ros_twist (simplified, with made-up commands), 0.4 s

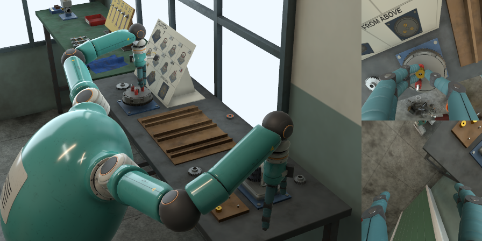R 430 -475 225, 0 1 -100, 65 76 1, 126, tips 0 -75 146, 12 74 147, -12 74 147. L 377 628 106, 1 0 -100, -32 -95 -1, 8, tips 0 13 145, 12 -12 146, -12 -12 147. Base. Camera -108 -1412 1070, 27 83 -49, 94 -33 -4

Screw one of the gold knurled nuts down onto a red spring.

right_twist: {linear: {x: 0.000, y: 0.000, z: 0.000}, angular: {x: 0.00, y: 0.00, z: 0.00}}
right_gripper: {position: 0.126}
right_thumb: {thumb_x: 0.000, thumb_y: 0.000, thumb_z: 0.000}
right_index: {index_x: 0.000, index_y: 0.000, index_z: 0.000}
right_middle: {middle_x: 0.000, middle_y: 0.000, middle_z: 0.000}
left_twist: {linear: {x: -0.003, y: 0.003, z: 0.000}, angular: {x: 0.00, y: 0.01, z: -1.54}}
left_gripper: {position: 0.000}
left_thumb: {thumb_x: 0.000, thumb_y: 0.000, thumb_z: 0.000}
left_index: {index_x: 0.000, index_y: 0.000, index_z: 0.000}
left_middle: {middle_x: 0.000, middle_y: 0.000, middle_z: 0.000}
cmd_vel: {linear: {x: 0.000, y: 0.000}, angular: {z: 0.000}}
